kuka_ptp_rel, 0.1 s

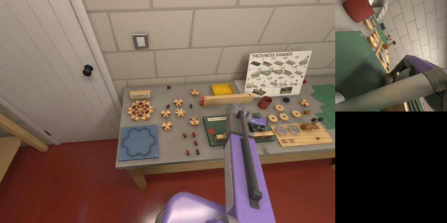R joints -3 72 132 -66 -84 80, 633 -165 45, -27 -52 -81, 38 -83 40, 0, tips 14 34 121, 16 64 122, 7 33 77, -8 29 70, -16 30 60. Torso joints 699. Base. Camera 26 196 831, 57 20 -80, 33 -94 0

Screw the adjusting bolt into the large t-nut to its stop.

PTP_REL {A1 2.56, A2 2.25, A3 11.3, A4 8.79, A5 -1.51, A6 -8.76}
SET_thumb({thumb_x -0.3, thumb_y -1.0, thumb_z 0.1})
SET_index({index_x -0.1, index_y 1.0, index_z 0.1})
